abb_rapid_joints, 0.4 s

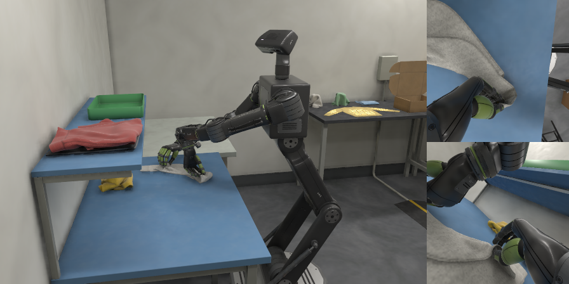R joints 30 37 -41 65 137 -40 -99, 574 -171 853, 39 54 -75, 44 61 66, 9, tips 15 35 124, 21 58 125, 4 59 125, -13 58 122, -28 60 109. L joints 68 -13 -94 45 77 -101 9, 388 -25 858, -54 70 -46, -28 36 89, 0, tips 14 -43 124, 23 -54 127, 4 -48 124, -13 -47 121, -28 -49 110. Torso joints 477. Base. Camera 446 1651 1574, -6 -95 -31, -100 7 -1
T_ROB_R: MoveAbsJ [30.5,36.7,-40.8,65.5,137.0,-39.6,-98.6], vmax, fine, tool0;
T_ROB_R: g_MoveTo 8.5;
T_ROB_R: Set_thumb [15.3,35.3,124.3];
T_ROB_R: Set_index [20.6,58.3,125.4];
T_ROB_R: Set_middle [4.1,59.2,125.3];
T_ROB_R: Set_ring [-12.7,57.8,121.6];
T_ROB_R: Set_little [-28.0,59.9,109.4];
T_ROB_L: MoveAbsJ [67.8,-13.4,-94.1,45.1,77.5,-101.2,8.7], vmax, fine, tool0;
T_ROB_L: g_MoveTo 0.0;
T_ROB_L: Set_thumb [14.4,-42.6,124.4];
T_ROB_L: Set_index [22.7,-53.7,126.6];
T_ROB_L: Set_middle [3.9,-47.5,124.4];
T_ROB_L: Set_ring [-12.6,-46.7,121.2];
T_ROB_L: Set_little [-28.0,-48.6,109.5];
Set_torso [477.2];
Set_base [0.0,0.0,0.0];

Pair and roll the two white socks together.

T_ROB_R: MoveAbsJ [30.0,36.7,-40.4,65.2,137.1,-39.9,-99.1], vmax, fine, tool0;
T_ROB_R: g_MoveTo 0.0;
T_ROB_R: Set_thumb [15.4,41.6,124.4];
T_ROB_R: Set_index [20.6,49.0,125.6];
T_ROB_R: Set_middle [4.1,51.2,125.4];
T_ROB_R: Set_ring [-12.7,49.6,121.7];
T_ROB_R: Set_little [-27.3,50.9,109.4];
T_ROB_L: Set_thumb [17.0,-57.8,118.8];
T_ROB_L: Set_index [20.5,-41.6,122.2];
T_ROB_L: Set_middle [4.1,-46.0,123.6];
T_ROB_L: Set_ring [-12.6,-46.5,121.2];
T_ROB_L: Set_little [-27.9,-48.5,109.5];
